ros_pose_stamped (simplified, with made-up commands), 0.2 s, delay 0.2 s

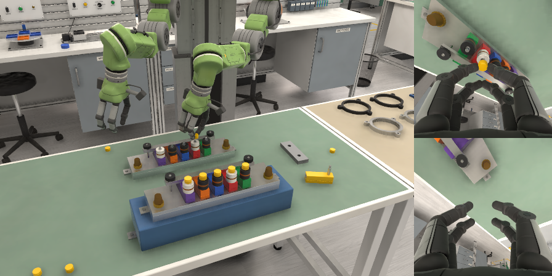R 423 -377 167, -9 -18 -98, 91 -43 0, 33, tips 18 -25 147, 18 24 146, -18 24 146, -18 -25 147. L 422 -145 115, -16 -19 -97, 75 -66 0, 12, tips 18 13 146, 18 -15 146, -18 -7 146, -18 4 146. Base. Camera 1384 -276 680, -84 16 -52, 19 98 0
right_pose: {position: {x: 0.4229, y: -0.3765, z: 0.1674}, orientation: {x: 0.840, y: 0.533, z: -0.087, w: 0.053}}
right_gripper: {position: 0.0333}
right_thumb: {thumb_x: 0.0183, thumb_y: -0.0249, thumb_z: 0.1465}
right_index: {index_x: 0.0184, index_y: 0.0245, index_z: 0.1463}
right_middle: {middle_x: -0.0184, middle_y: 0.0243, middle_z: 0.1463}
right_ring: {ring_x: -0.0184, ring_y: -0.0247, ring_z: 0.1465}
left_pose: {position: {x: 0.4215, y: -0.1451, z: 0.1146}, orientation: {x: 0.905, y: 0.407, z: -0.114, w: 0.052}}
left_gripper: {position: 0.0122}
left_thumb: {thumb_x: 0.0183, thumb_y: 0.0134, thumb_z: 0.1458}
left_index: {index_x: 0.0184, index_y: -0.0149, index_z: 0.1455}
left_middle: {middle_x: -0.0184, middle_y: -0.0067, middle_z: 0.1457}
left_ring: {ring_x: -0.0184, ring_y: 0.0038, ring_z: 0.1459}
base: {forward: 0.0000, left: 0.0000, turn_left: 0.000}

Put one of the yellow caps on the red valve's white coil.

right_pose: {position: {x: 0.4228, y: -0.3764, z: 0.1675}, orientation: {x: 0.840, y: 0.533, z: -0.087, w: 0.054}}
right_gripper: {position: 0.0339}
right_thumb: {thumb_x: 0.0183, thumb_y: -0.0252, thumb_z: 0.1463}
right_index: {index_x: 0.0184, index_y: 0.0246, index_z: 0.1462}
right_middle: {middle_x: -0.0184, middle_y: 0.0254, middle_z: 0.1460}
right_ring: {ring_x: -0.0184, ring_y: -0.0245, ring_z: 0.1464}
left_pose: {position: {x: 0.4209, y: -0.1450, z: 0.1064}, orientation: {x: 0.907, y: 0.404, z: -0.112, w: 0.048}}
left_gripper: {position: 0.0000}
left_thumb: {thumb_x: 0.0183, thumb_y: 0.0023, thumb_z: 0.1411}
left_index: {index_x: 0.0184, index_y: 0.0019, index_z: 0.1385}
left_middle: {middle_x: -0.0184, middle_y: 0.0116, middle_z: 0.1364}
left_ring: {ring_x: -0.0184, ring_y: -0.0148, ring_z: 0.1359}
base: {forward: 0.0001, left: 0.0002, turn_left: 0.000}
